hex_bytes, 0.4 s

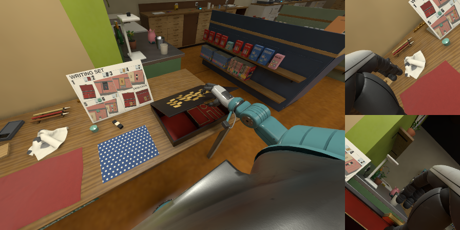R 160 364 434, -37 71 60, -36 -71 61, 42, tips 15 17 124, 21 73 125, 4 74 124. L -460 221 -21, 0 100 0, 52 0 -85, 96, tips 15 12 123, 21 -106 124, 5 -107 126. Base. Head -32 49. Camera 1392, 0 75 66, 100 0 0

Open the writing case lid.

7FAA5D7BD8B47FA7F5C407FC77482C80284781E80080780E800800800800800800000800800800800800800800800800800800800800800
